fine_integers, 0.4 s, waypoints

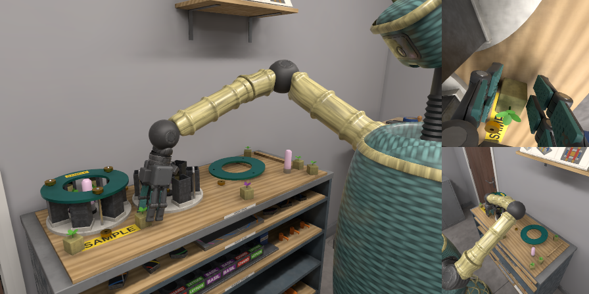R 692 151 928, 7 25 -97, -97 25 0, 44. Base. Camera 46 690 1362, 56 -78 -28, -81 -59 0
69231,15133,92778,-17889,23139,2323,4420,0,0,0

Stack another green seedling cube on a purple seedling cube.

69243,15131,92755,-17891,23140,2315,3223,2,0,2
